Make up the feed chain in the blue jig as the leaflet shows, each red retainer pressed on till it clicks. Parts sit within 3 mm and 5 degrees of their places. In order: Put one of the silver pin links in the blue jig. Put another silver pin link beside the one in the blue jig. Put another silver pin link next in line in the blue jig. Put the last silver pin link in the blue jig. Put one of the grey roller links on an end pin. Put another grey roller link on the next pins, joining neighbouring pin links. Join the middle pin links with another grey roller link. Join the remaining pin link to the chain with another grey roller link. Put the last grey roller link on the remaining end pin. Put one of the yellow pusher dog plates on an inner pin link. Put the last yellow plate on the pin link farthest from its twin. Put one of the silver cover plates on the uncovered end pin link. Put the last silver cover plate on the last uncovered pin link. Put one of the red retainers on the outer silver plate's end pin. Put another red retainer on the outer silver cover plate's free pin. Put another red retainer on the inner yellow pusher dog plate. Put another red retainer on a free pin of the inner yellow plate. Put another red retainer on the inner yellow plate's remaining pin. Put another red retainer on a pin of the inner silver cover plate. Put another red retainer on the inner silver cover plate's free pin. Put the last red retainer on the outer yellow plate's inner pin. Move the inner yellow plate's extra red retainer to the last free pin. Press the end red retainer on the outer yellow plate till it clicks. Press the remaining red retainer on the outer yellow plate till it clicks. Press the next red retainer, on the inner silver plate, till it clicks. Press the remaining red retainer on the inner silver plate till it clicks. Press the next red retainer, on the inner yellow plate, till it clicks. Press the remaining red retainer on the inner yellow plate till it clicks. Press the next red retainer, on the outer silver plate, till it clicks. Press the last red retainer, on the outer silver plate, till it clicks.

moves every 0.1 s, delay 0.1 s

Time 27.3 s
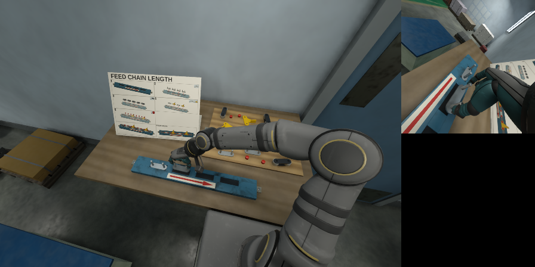C550 R479645330501600500403501525037t514506605i513573605m505537556e561559288 E513550

hold
hold
hold
hold
hold
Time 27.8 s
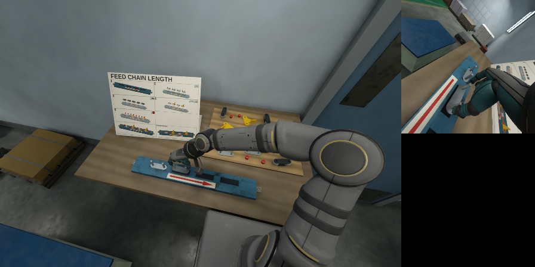C550 R479645329501600500403501525037t513506605i513573605m505537556e561559288 E513550

R501500500503499501500
R501502499506499501500
R501504498508499501500
R501506498509499500500
R501506499
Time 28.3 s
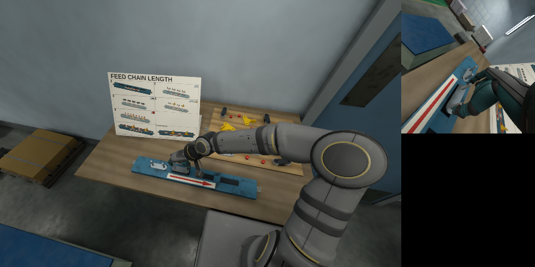C550 R479646329500600506403498524037t513506605i513573605m505537556e561558286 E513550

R501504499
R501502499
R502501498
R502500497
R502499496
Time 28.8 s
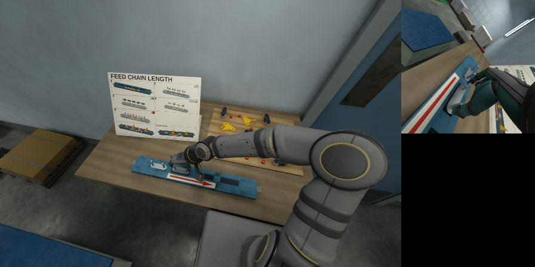C550 R479648329500599510403498523037t513506605i513573605m505537556e559557285 E513550

R502499496
hold
R501500500497500500500
R501500502494500500500
R501501504492500500500
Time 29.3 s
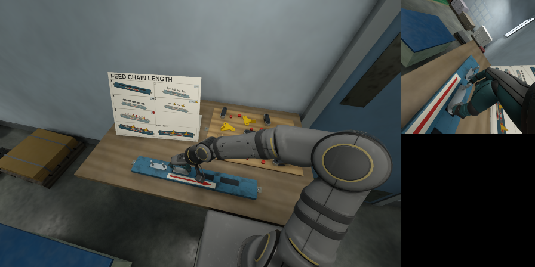C550 R479648328500600509403498523037t513506605i513574605m505537556e560556285 E513550

R500501505491500500500
hold
hold
R501499501
hold
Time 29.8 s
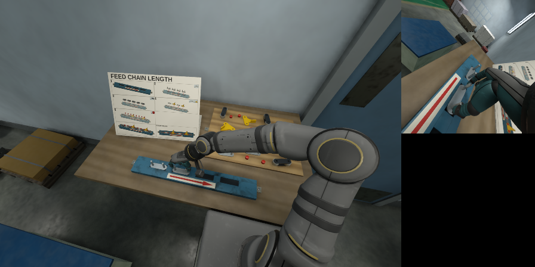C550 R479649329500600500403500523037t513506605i513574605m505537556e561560289 E513550

hold
hold
R501500500t500503500i500496500
R501501500t500501500i500499500
Rt500499500i500501500
Rt500499500i500501500
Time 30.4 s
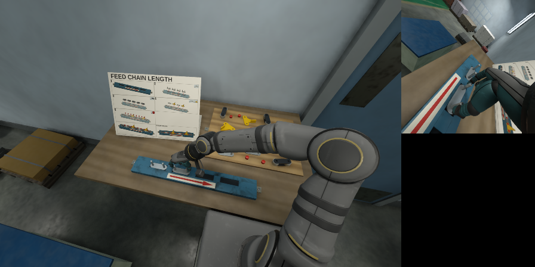C550 R479649329500600500403500524037t513506604i513574605m505537556e561560289 E513550

Rt500498500i500502500
Rt500497500i500503500
Rt500496500i500504500
Rm500500503
R501496500i500501500m500499504
R500491500m500499504
R502483501t500498500i500501500m500500503
R506474502m500500502e510496489
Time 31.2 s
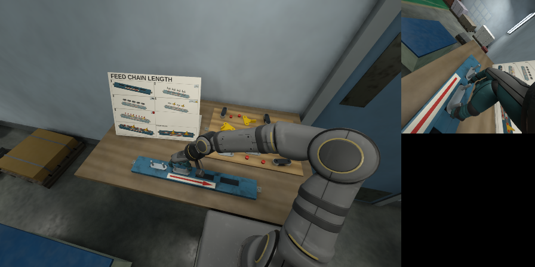C550 R479648329500600500403500523045t513500604i513579605m505536560e561560289 E513550

R515472507
R526476512m500500501
R538485519
R549492524
R557497527
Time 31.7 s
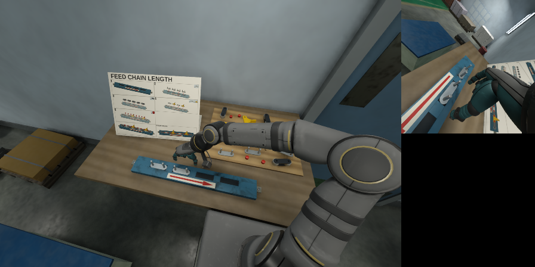C550 R486638332500600500403500524047t513499604i512580605m505537562e569559284 E513550

R561498529
R562499530497500500500
R563500531494499501500
R560504530489498502500
R555511528484497503500
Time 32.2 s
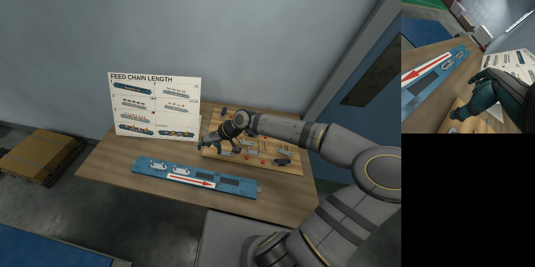C550 R511637344499600497403500523047t513499604i512580605m505537562e582567282 E513550

R544517523482496503500
R531519517485497502500
R518515510490498501500
R509508504495499500500
R503503501
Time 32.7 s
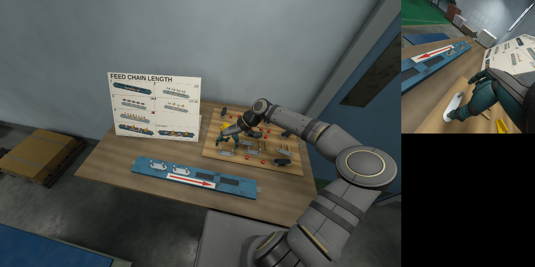C550 R528644352495597476402500519047t513499604i512580605m505537562e586581292 E513550

hold
hold
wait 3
R500503500
R500507499
R500512499499500501500
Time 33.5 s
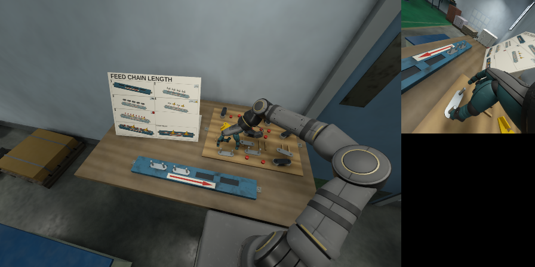C550 R529644352496597475402501519047t513499604i512580605m505537562e586581292 E513550

R501515499
R501514500
R501511500t500503500i500497500
R500507500t500508500i500495500
Rt500510500i500495500
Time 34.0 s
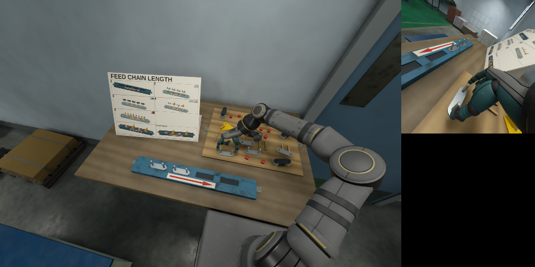C550 R529650352495596474402500519044t513500605i513578605m505537562e587584293 E513550

R500502500t500504500i500494500
Rt500498500i500494500
Rt500501500i500497500
Rt500506500i501496500m500500498
Rm500500497
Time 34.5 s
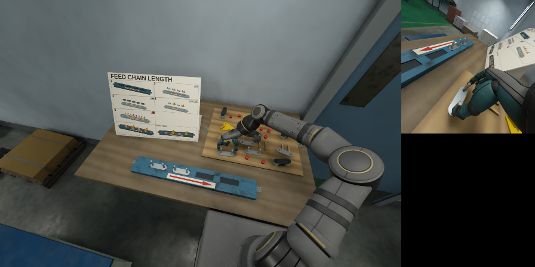C550 R529651352495596474402500519038t513504604i512573605m505537562e587584293 E513550

Rt500507500i500496500
Rm500500497
hold
Rt500505500m500500498
hold
R498496497
R494491493
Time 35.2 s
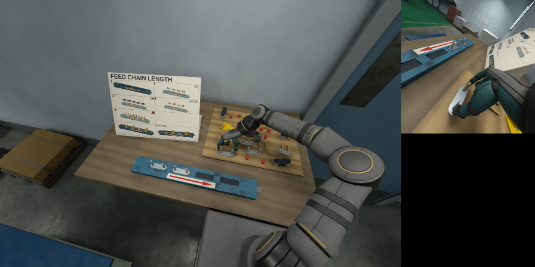C550 R529651352495596474402500519036t513506604i512573605m505537557e587584293 E513550

R486485484
R476482473
R467484461
R459490453
R457495450500501500500e497480484
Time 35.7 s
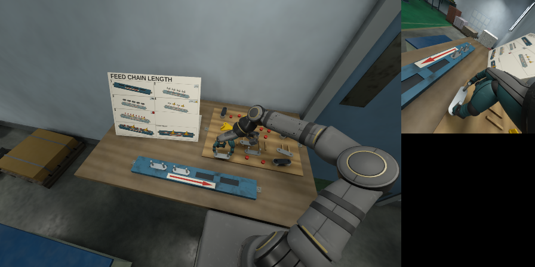C550 R522646344495597474402500519036t513506604i512573605m505537557e587578289 E513550

R459499452500503500500e495482485
R466500460500504500500
R475500471500504500500
R485499482500503501500
R493499491
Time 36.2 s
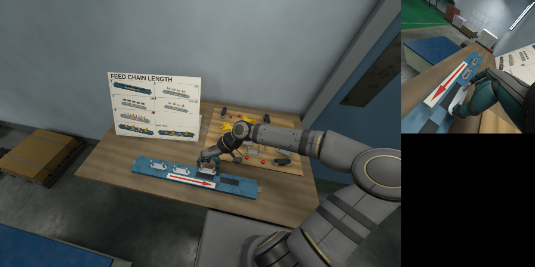C550 R506645326495597475403501522036t513506604i512573605m505537557e584569283 E513550

hold
hold
hold
hold
hold
hold
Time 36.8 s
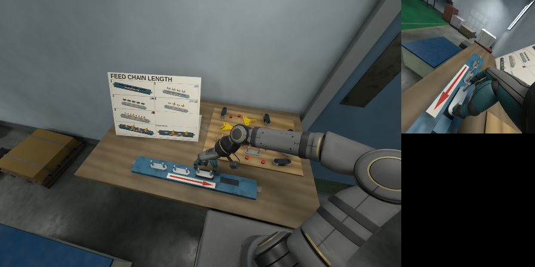C550 R504645324494597475403500524036t513506604i512573605m505537557e584568282 E513550

R501501500502500500500
R501503499505500500500
R501505498508500500500
R500507497509500500500
R500506498
R500505499
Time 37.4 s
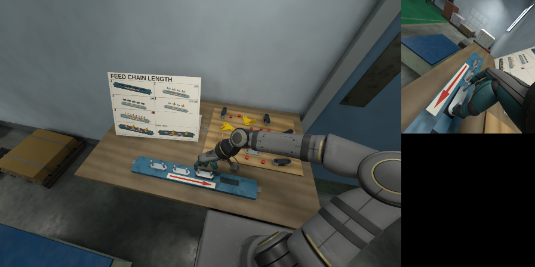C550 R504647324494598483403498524036t513506604i512573605m505537557e585567280 E513550

R501503499
R502501498
R502500496
R502499496
R501500496
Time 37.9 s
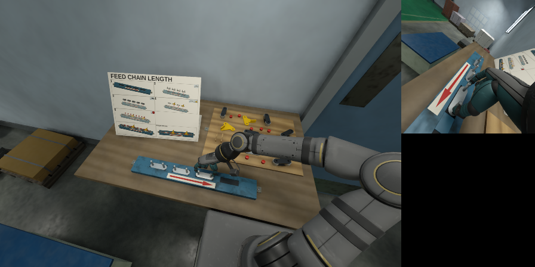C550 R504648323494599485403498524036t513506604i512573605m505537557e585567280 E513550

R501500498
R501500500497500500500
R501500503494500500500
R501501504492500500500
R501502505492500500500
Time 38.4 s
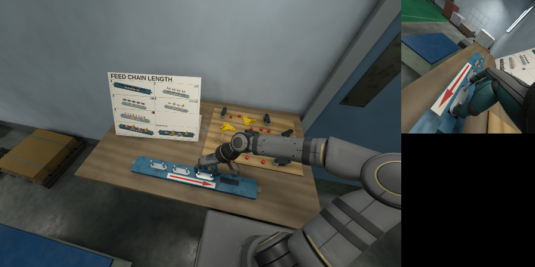C550 R504648322494598481403498524036t512506604i512574605m505537557e585568281 E513550

R501501503494500500500
R500500502
Rt502505500i501494500m500500499
hold
hold
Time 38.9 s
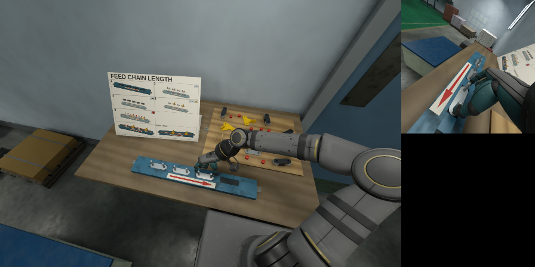C550 R504648323494597475403500524036t513506604i512574605m505537557e584570283 E513550

R501500500t500503500i500497500
R501501500t499500500i499500500m500500501
Rt499499500i499501500
Rt500498500i500502500
Rt500498500i500502500
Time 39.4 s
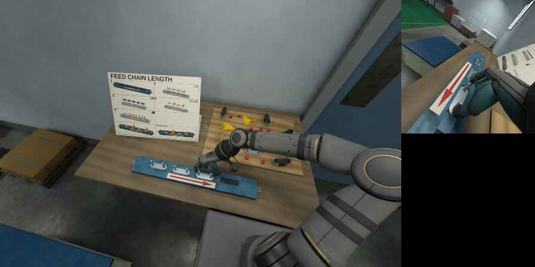C550 R504649323494597475403500524038t513505604i512575605m505537557e584570283 E513550

Rt500497500i500503500
Rt500496500i500504500m500500502
Ri501502500m500500503
Rm500500504
R500497500
R500492500m500500502
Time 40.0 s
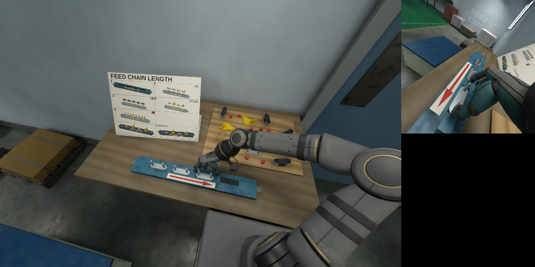C550 R504649323494597475403500524044t513500604i513579605m505537561e584570283 E513550

R502483501t500499500i500501500
R505474503
R513472507500499500500t500499500
R523476513500498500500
R535484519
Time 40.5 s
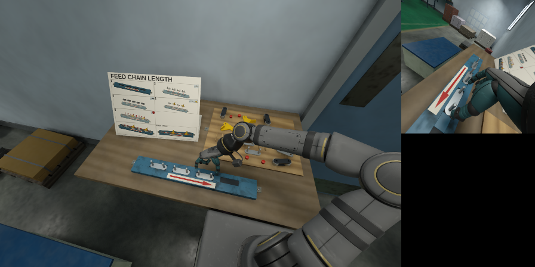C550 R506641324494597475403500523046t513499604i513580605m505537562e585568280 E513550

R545491525
R553496529
R557499531
R559500532
R559500533
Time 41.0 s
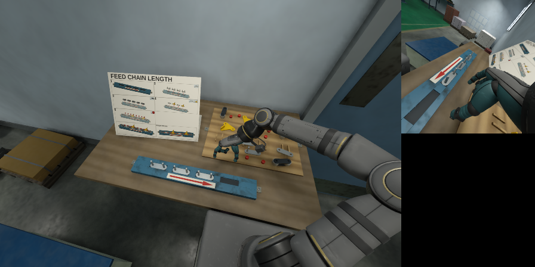C550 R526637335494597475402499522046t513499604i513580605m505537562e590572277 E513550

R559500533
R559500532
R555505530
R550511527
R540517522
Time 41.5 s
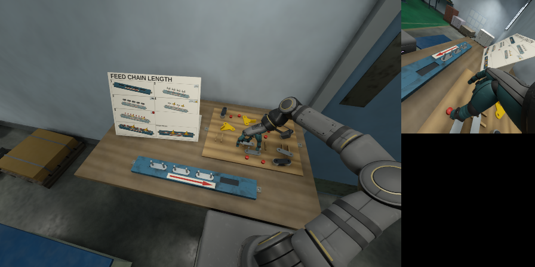C550 R550638348494597475402499522046t513499604i513580605m505537562e593579281 E513550

R529517516
R517514510
hold
R503503502501500499500
hold
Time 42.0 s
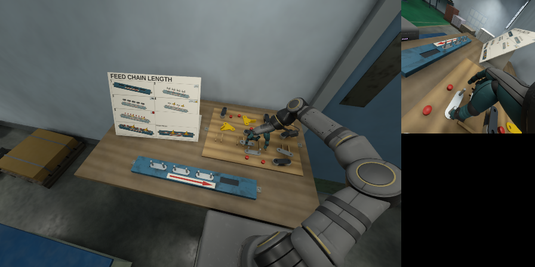C550 R560644354494597475402500522046t513499604i513580605m505537562e594586286 E513550

hold
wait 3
R499503500
R499507500499499500500
R499512499
R500516499
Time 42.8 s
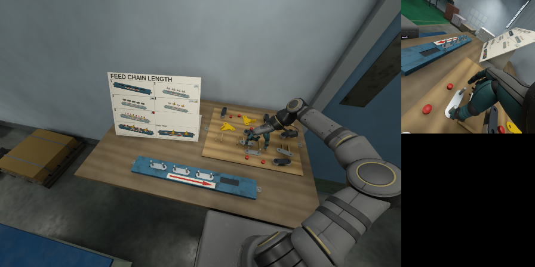C550 R560645354495597475402500521046t513499604i513580605m505537562e594586287 E513550

R500515499
R500511500t500503500i500495500
R500507500t500505500i500493500
Rt500505500i500493500
R500502500t500505500i500494500
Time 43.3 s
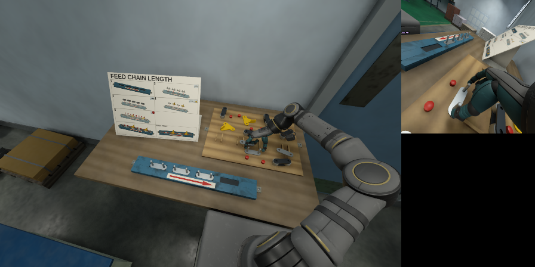C550 R560650354495597474402500521040t513502604i513574605m505537562e595588287 E513550

Rt500504500i500499500
Rt500501500i500497500
Rt500504500i500494500m500500498
Rm500500497
Rt500505500i500493500
Rm500500497
hold
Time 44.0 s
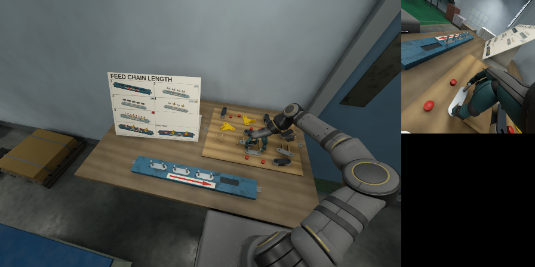C550 R560651354495597474402500521037t513504604i513572605m505537559e595588287 E513550

Rm500500498
hold
R500497500
R500492500
R497487497
R493483492
R485484483e504487485
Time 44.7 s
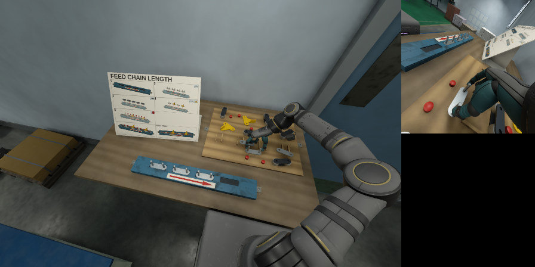C550 R560649353495597474402501521037t513504604i513571605m505537557e594587287 E513550

R476489472
R466495462
R460498454
R455499450499500501500
R454500448
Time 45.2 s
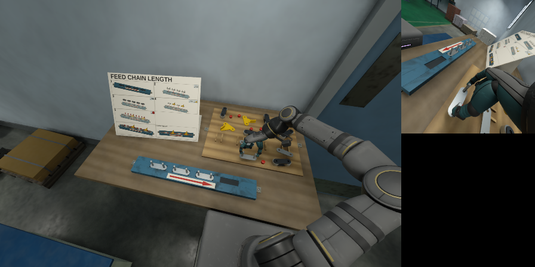C550 R549645342495597475402501521037t513504604i513571605m505537557e596580278 E513550

R456500450
R460500454500501500500
R468500463
R477500474500502500500
R486500484500501500500
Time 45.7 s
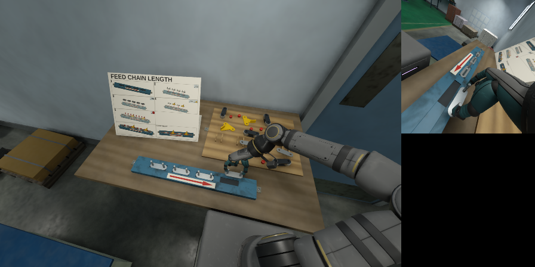C550 R530645321495597475402501522037t513504604i513571605m505537557e594570266 E513550

hold
hold
hold
hold
hold
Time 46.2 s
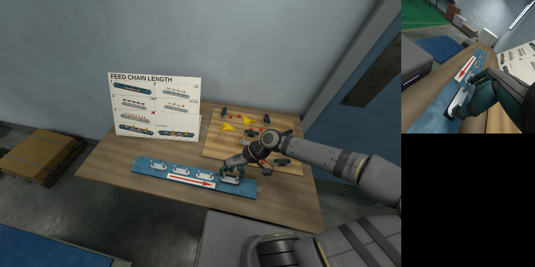C550 R528645318495597475403501523037t513504604i513571605m505537557e593569265 E513550

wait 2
R500501500503500500500
R500502499506500500500
R500504498508500501500
R500505498509499501500
R500505499
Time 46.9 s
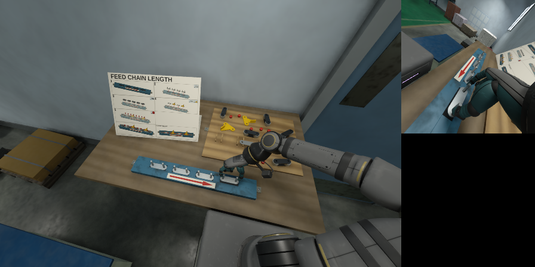C550 R528646318495598480403500523037t513504604i513571605m505537557e594569263 E513550

R500504499
R501502499501500500500
R501501498
R502500497
R502500496
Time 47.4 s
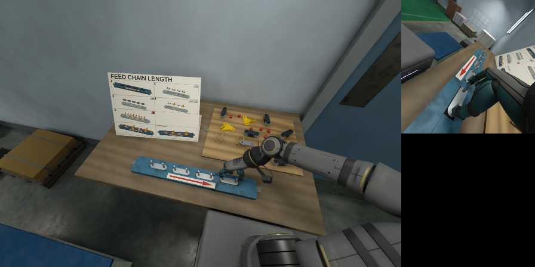C550 R528648317495599485402498522037t513504604i513571605m505537557e595570261 E513550

hold
R501500498
R501500501497500500500
R501501503494500499500
R500501504492500499500
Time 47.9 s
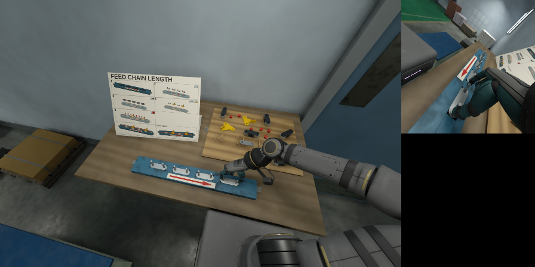C550 R528648316495599484402498522037t513504604i513571605m505537557e595570261 E513550

R500502505491500499500
hold
hold
hold
hold
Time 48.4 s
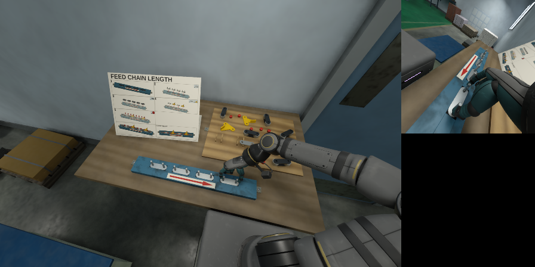C550 R528648317495597475402501522037t513504604i513571605m505537557e594570266 E513550

hold
R500500500t500503500i501497500
R500501500t500499500i500499500
Ri500501500
Rt500498500i500502500
Rt500498500i500503500
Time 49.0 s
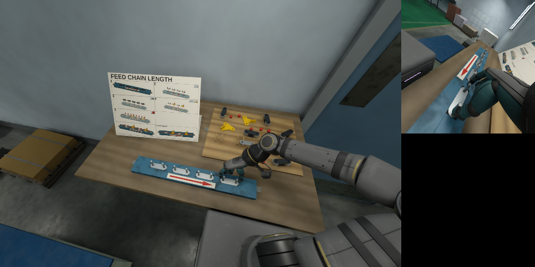C550 R528649317496597475402501522039t512502604i513572605m505537557e594570266 E513550

Rt500497500i500503500
Rt500497500i500506500m500500502
Rt500499500m500500504
Ri500503500m500500504
R501497500m500500503
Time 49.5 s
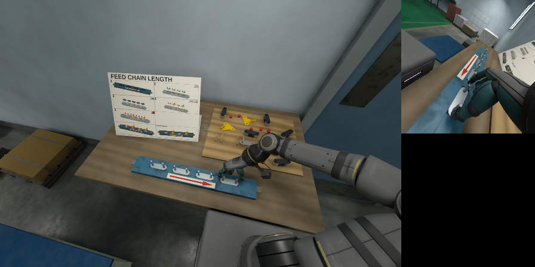C550 R528649317496597475402501522046t512499604i513579605m505536560e594570266 E513550

R501493500m500500502
R500485500
R500476500
R500473501
R500476500
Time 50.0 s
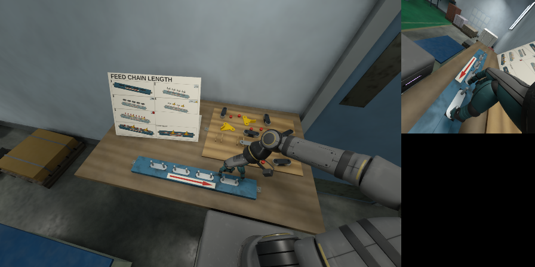C550 R528642317496597476402501522046t512499604i513579605m505536562e593568263 E513550

R500484500
hold
hold
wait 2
Rm500500501
Rt500498501i502503501m500501510
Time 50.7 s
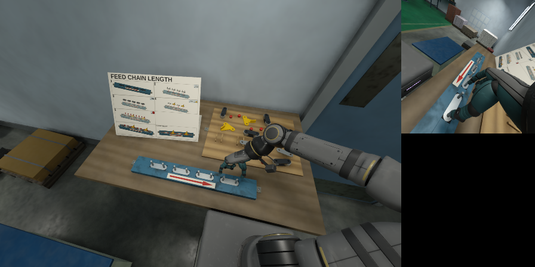C550 R528638317496597475402501522046t512499604i513579605m505536562e593568261 E513550

Rt500494500i504505500m499508527
Rt500492499i505506500m499532539
Rt501493499i505507499m500550532
Rm501538516
Rm501523501
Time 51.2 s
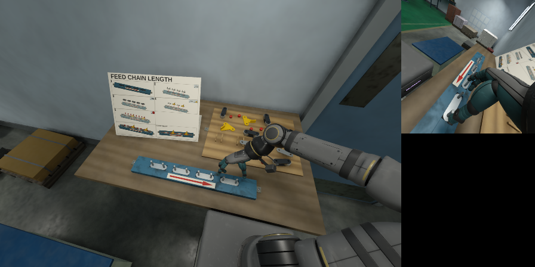C550 R528638317496597475402501522081t513490604i519588605m505579606e593568261 E513550

Rt500499500m501511499
hold
R503499503500501500500
R506499507500503500500
R512499517501508500500
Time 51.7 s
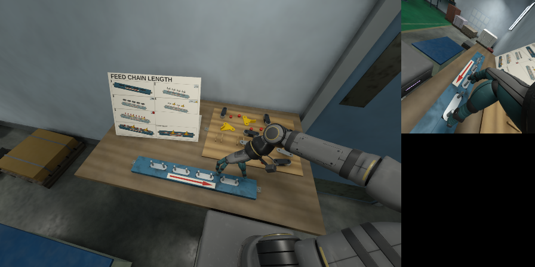C550 R529638318495597475403501523081t513489603i519589605m505590605e593568261 E513550

R520500527502513500500
R528500539503519499500
R535499548504523498500
R539499554505526498500
R541499556505527498500
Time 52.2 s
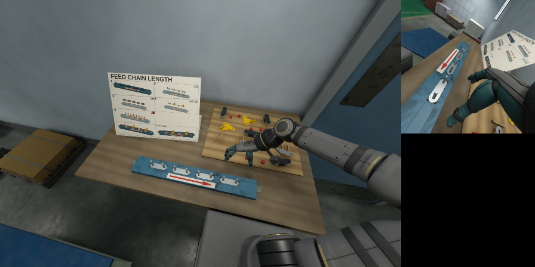C550 R538638332491598480410501544081t513489603i520589605m505590605e592567262 E513550

R542499557505527497500
R542499557504528496500
R541499557504528496500
R541499557504528496500
R541499558504527496500
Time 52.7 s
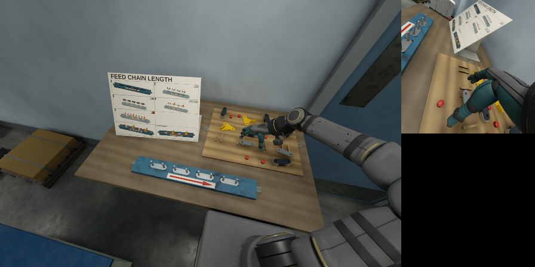C550 R555638355489599489435501576081t513489603i520589605m505590605e590567268 E513550

R540499558504527495500
R540499558504528495500
R540499558503528495500
R540499558503528495500
R540501558502528494500e482517540
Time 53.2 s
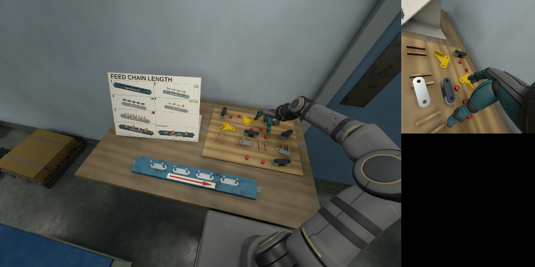C550 R573638380493600497469501595081t513489603i520589605m506590605e585568280 E513550

R538508555502527494500e482523541
R535518550502524495500
R528524541502520496500
R520523530501514497500
R511517518501509497500
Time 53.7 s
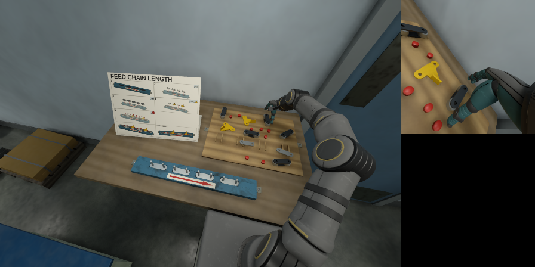C550 R588643400499600500504500600081t513489603i520589605m506590605e578579297 E513550

R505510509
hold
hold
R500500500500500500500
hold
hold
